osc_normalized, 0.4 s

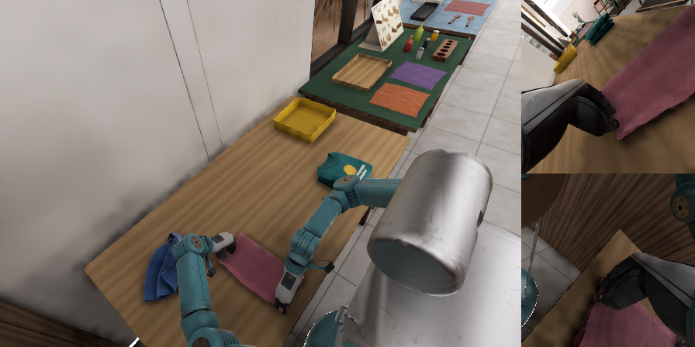R 306 97 826, 0 0 -100, 0 100 0, 12, tips 15 33 124, 21 60 125, 4 61 125. L 567 99 824, 0 0 -100, 0 100 0, 11, tips 15 -34 124, 21 -60 125, 4 -60 125. Base. Camera 167 311 1719, 45 -49 -75, -78 -62 -7

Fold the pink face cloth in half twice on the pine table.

[-0.004, 0.005, -0.035, 0.000, 0.000, 0.000, 0.72, -0.004, -0.009, 0.000, 0.000, 0.012, 0.003, 0.000, 0.008, -0.003, 0.000, 0.001, -0.029, 0.000, 0.000, 0.000, 0.70, 0.000, 0.008, -0.001, -0.007, -0.013, 0.005, 0.000, -0.010, 0.002, 0.000, 0.000, 0.000]
